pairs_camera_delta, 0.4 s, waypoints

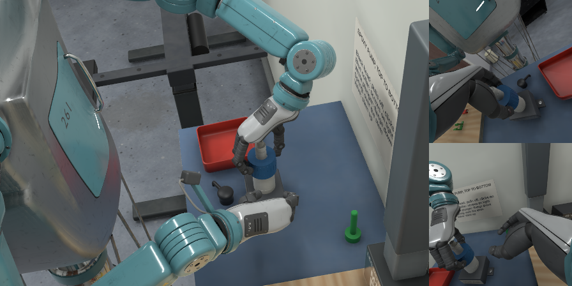R 97 89 986, 19 -21 96, 98 2 -19, 20, tips 15 22 125, 16 71 125, 6 44 74. L 88 28 1105, 13 69 72, 89 -40 23, 49, tips 15 -14 124, 21 -78 125, 4 -78 125. Camera 955, -13 -68 -72

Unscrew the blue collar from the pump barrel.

R: position x=+0 y=+0 z=+0 grip=+1 thumb thumb_x=+0 thumb_y=+0 thumb_z=+0 index index_x=+0 index_y=+0 index_z=+0 middle middle_x=+0 middle_y=+0 middle_z=+1 | L: position x=-1 y=+1 z=+0 rotation rx=-3.2 ry=-19.1 rz=-19.9 grip=-17 thumb thumb_x=+1 thumb_y=-13 thumb_z=-1 index index_x=+0 index_y=+8 index_z=-1 middle middle_x=+0 middle_y=+4 middle_z=-1
